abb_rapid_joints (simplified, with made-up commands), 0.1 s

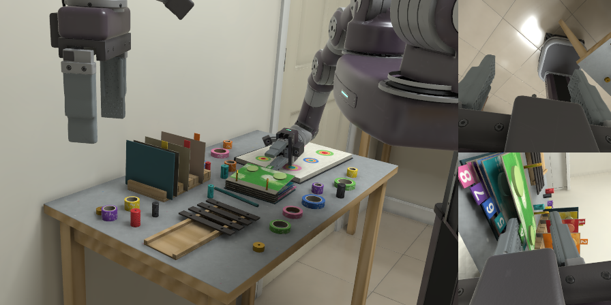R joints 79 116 4 30 -141 -101 -71, 244 -419 61, 46 86 -21, 11 19 98, 38. L joints 20 38 -6 101 0 47 -20, 466 338 361, 0 0 -100, 0 -100 0, 94. Torso joints 880. Base. Camera 284 873 515, 6 -95 -32, -99 -8 6
T_ROB_R: MoveAbsJ [79.1,115.5,3.9,30.4,-141.4,-101.4,-71.1], v10, fine, tool0;
T_ROB_R: g_MoveTo 37.9;
T_ROB_L: MoveAbsJ [20.3,37.9,-6.2,101.4,0.0,46.9,-20.4], v10, fine, tool0;
T_ROB_L: g_MoveTo 94.0;
Set_torso [879.7];
Set_base [0.0,0.0,0.0];

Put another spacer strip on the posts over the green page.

T_ROB_R: MoveAbsJ [80.3,116.5,1.6,28.5,-142.2,-104.4,-69.5], v100, fine, tool0;
